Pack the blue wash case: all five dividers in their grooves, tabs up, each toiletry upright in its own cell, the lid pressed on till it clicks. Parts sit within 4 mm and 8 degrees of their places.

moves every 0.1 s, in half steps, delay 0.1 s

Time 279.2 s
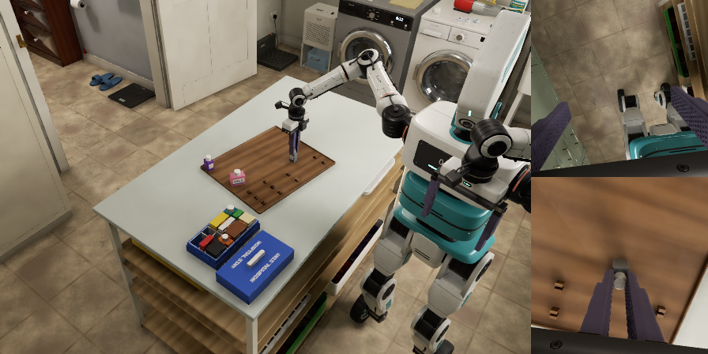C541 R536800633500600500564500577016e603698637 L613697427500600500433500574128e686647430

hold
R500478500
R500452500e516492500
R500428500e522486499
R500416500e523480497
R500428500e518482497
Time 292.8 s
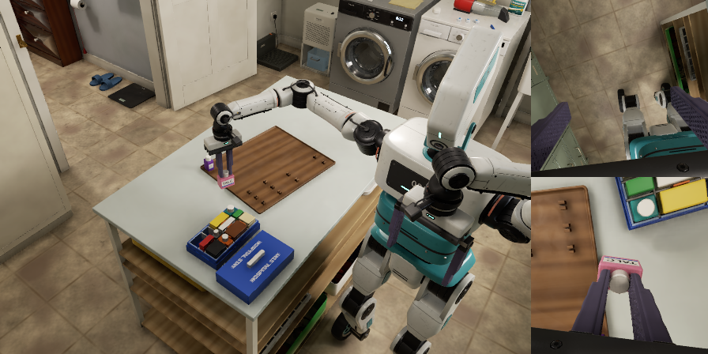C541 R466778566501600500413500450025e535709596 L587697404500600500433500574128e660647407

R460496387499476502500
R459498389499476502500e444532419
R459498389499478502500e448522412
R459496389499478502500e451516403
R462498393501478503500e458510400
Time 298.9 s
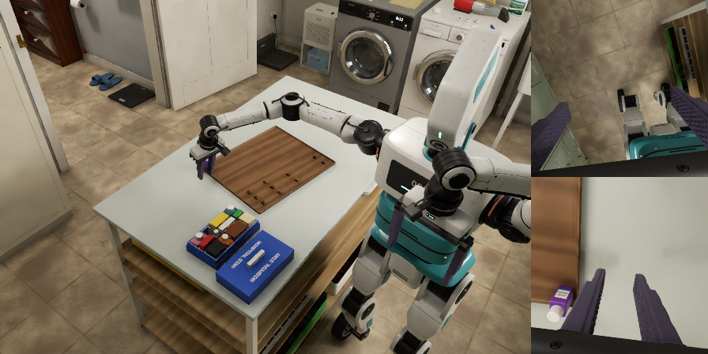C541 R446791586485597517426500433037e529715590 L587697404500600500433500574128e660647407

R500504617508508507500
R499504602508506507500
R497502578507504504500
R500502551505504503500
R500502523
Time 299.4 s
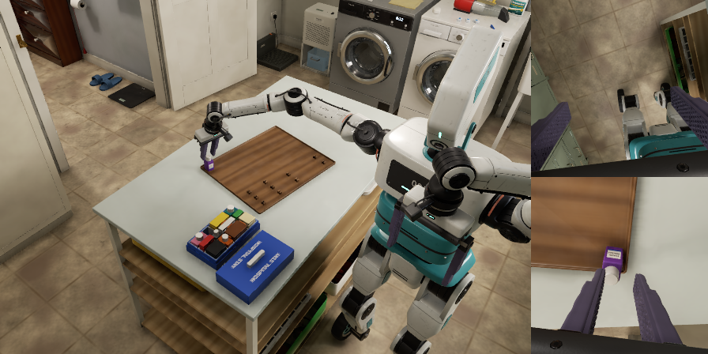C541 R446792615481595524422500437037e532713592 L587697404500600500433500574128e660647407

R499500509
hold
hold
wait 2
R501500498
hold
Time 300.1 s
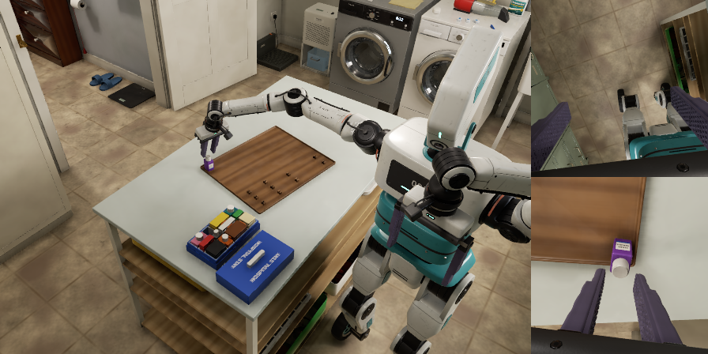C541 R446793619480595525421500438037e532713592 L587697404500600500433500574128e660647407

R500500500
hold
hold
R501510498
R501522498500498500500
R500526500
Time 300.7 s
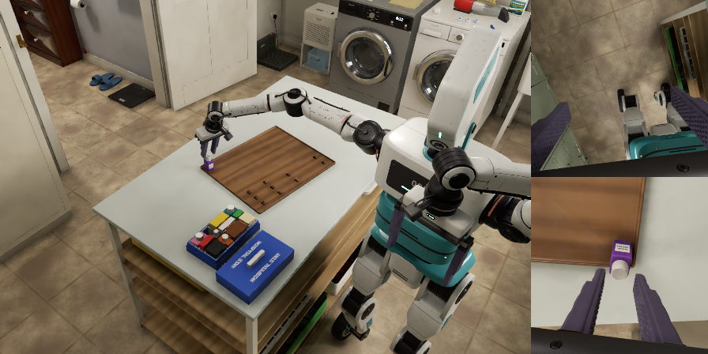C541 R446794618480595525421500438037e532713592 L587697404500600500433500574128e660647407

R499522502
R500512500
hold
R500500500
R500500500500500500463
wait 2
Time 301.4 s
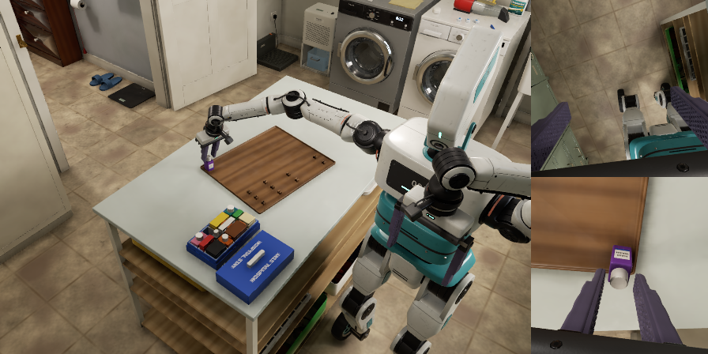C541 R446798618480595525422500438037e531715591 L587697404500600500433500574128e660647407

hold
hold
hold
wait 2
R500480500
R500458496
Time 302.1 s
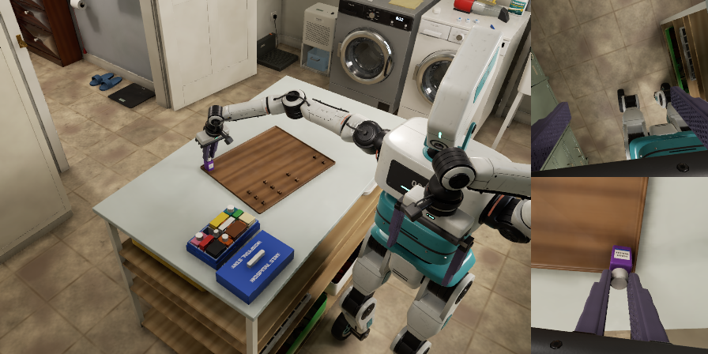C541 R446798618480595525422500438021e531715591 L587697404500600500433500574128e660647407

R503436479500498500500
R505426456
R508440425500496500500
R509468396498492499500
R510486382499492497500
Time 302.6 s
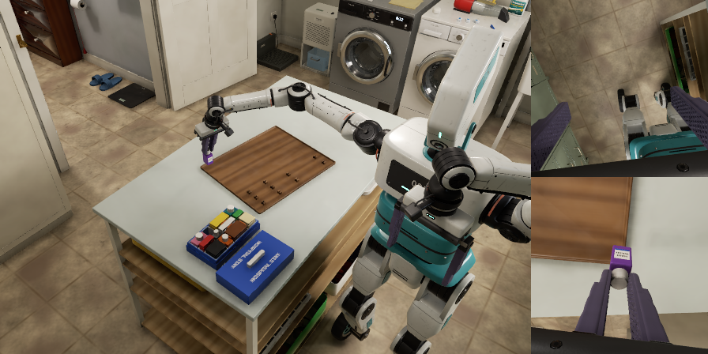C541 R447782608479595525423500436021e535709595 L587697404500600500433500574128e660647407

R511494381498492499500
R511498381500492500500
R511498381500492500500
R511496378498492499500
R511496378498490499500
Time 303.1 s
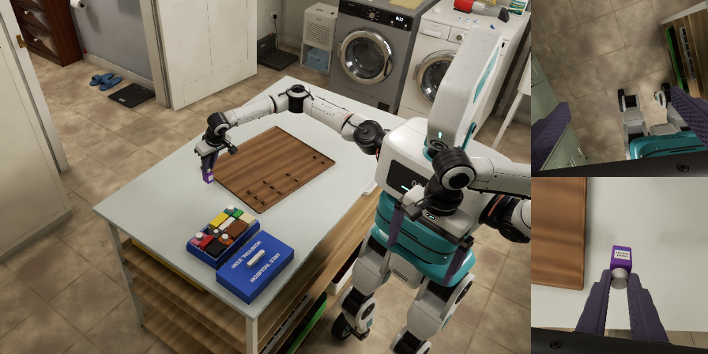C541 R450780576477595523428500430021e532711593 L587697404500600500433500574128e660647407

R511496381498490499500
R510496382500492500500e463528452
R511496381500492500500e461524444
R511496381500492500500
R511498390500492500500
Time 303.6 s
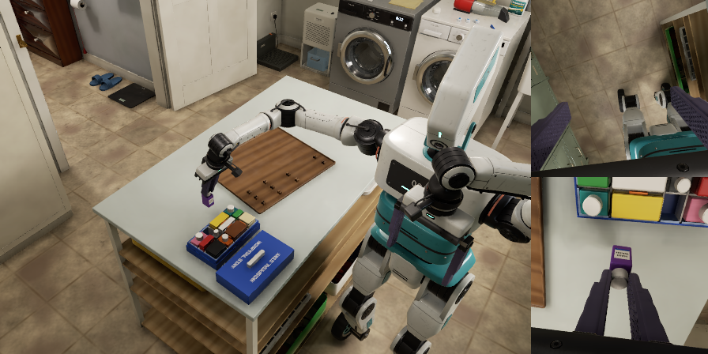C541 R453779542476595521435500424021e523719581 L587697404500600500433500574128e660647407

R508500405500494500500
R506512436498496499500
R504524467
R502518489
R499506497
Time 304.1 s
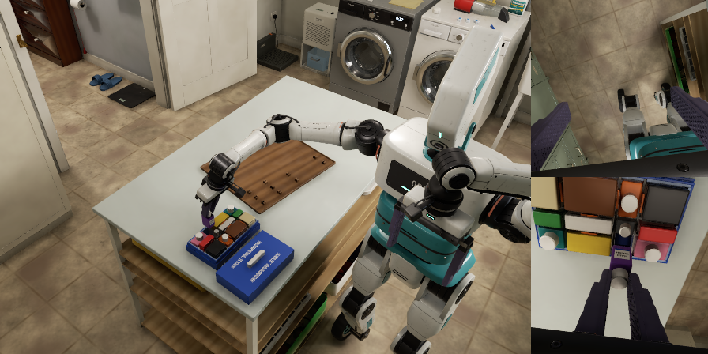C541 R455781520475595520438500421021e517725567 L587697404500600500433500574128e660647407

hold
hold
hold
R499504502
R499510502
R499512502
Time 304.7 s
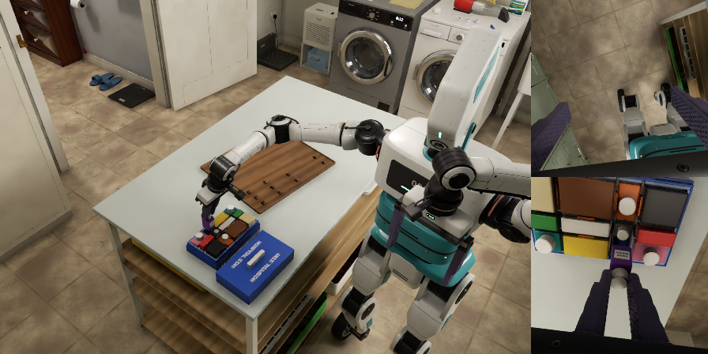C541 R455782520475595519438500421021e517725567 L587697404500600500433500574128e660647407

R500510500
R500510500
R500512500
R500512500
R500510500
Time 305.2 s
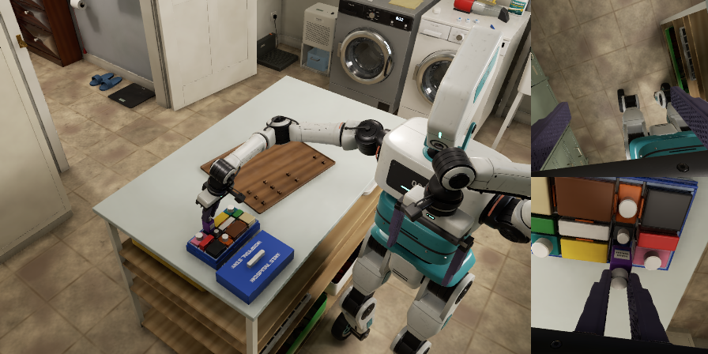C541 R455786520475595519438500421021e517726567 L587697404500600500433500574128e660647407

R500510500
R500512500
R500512500
R500510500
R500510500
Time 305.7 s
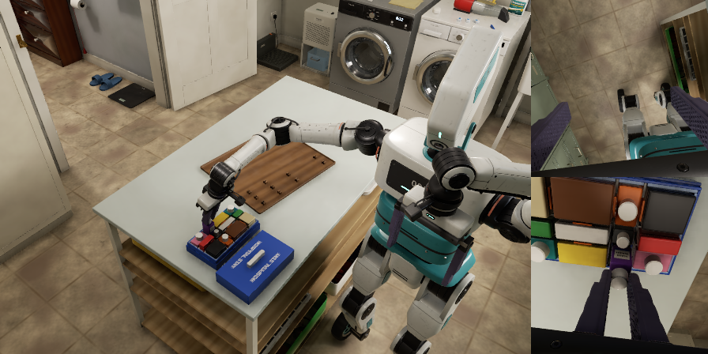C541 R455789520475595519438500421021e517727567 L587697404500600500433500574128e660647407

R500512500
R500512500
R501510498
R501510498
R500512500
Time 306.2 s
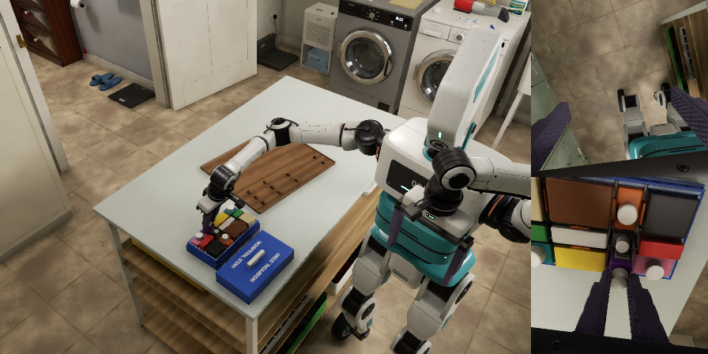C541 R455792520475595519438500421021e517728567 L587697404500600500433500574128e660647407

R502512501
R502510501
R500510500
R498512499
R500512500
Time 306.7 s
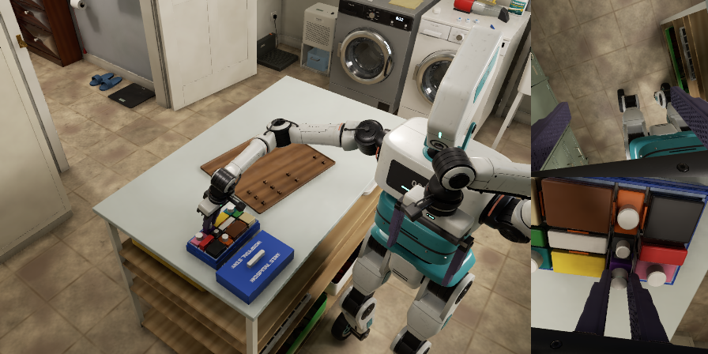C541 R455795520475595519438500421021e517729567 L587697404500600500433500574128e660647407

R500510500
R500510500
R500512500
R500510500500500500510
R500504500500500500509
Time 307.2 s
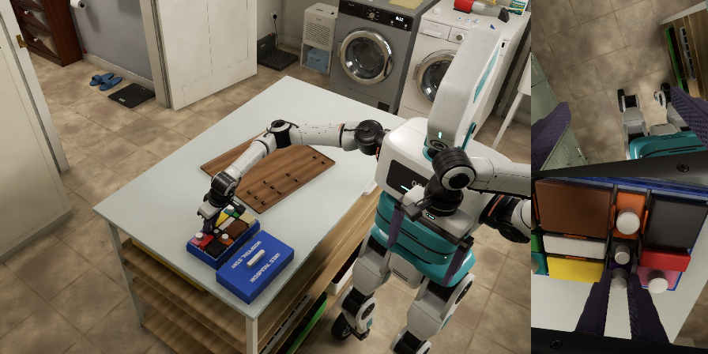C541 R455798520475595519438500421021e517730567 L587697404500600500433500574128e660647407

hold
hold
hold
hold
hold
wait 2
